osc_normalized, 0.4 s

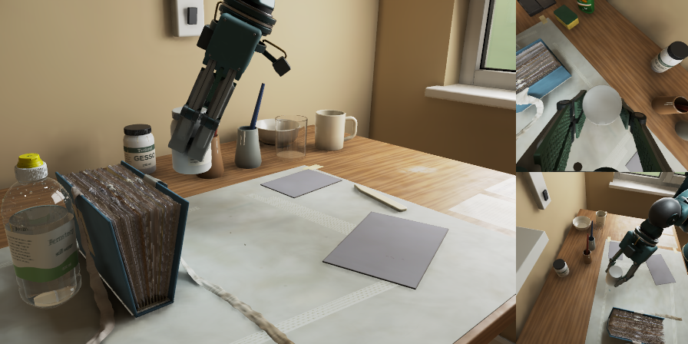R 396 -699 898, 31 -30 -90, -67 -74 2, 67. Camera 797 -22 1102, -59 -74 -33, -78 62 0

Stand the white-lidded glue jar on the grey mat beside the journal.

[0.169, 0.494, -0.174, -0.005, 0.004, 0.123, 0.30]
